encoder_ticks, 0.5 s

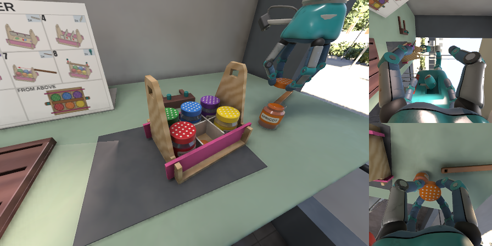R joints 58 94 -59 135 -87 80 -2, 319 -356 87, -1 0 -100, -52 -85 0, 35, tips 0 -24 122, 23 0 122, 0 25 122, -25 0 123. L joints 25 95 -42 110 12 57 -70, 388 290 214, 17 -98 0, 70 12 70, 91, tips 0 52 123, 52 0 123, 0 -52 123, -53 0 123. Torso joints 398. Base. Head -24 38. Camera 156 -35 185, 72 -32 -62, -40 -92 0
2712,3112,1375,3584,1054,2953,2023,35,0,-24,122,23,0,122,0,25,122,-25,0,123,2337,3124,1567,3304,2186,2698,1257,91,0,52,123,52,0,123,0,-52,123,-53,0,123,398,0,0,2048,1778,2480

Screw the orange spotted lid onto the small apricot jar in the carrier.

2703,3094,1374,3650,1033,2949,2013,21,0,8,101,-19,0,88,0,-18,88,18,0,88,2336,3125,1567,3305,2186,2698,1257,92,0,53,123,52,0,123,0,-52,123,-53,0,123,398,0,0,2048,1778,2480
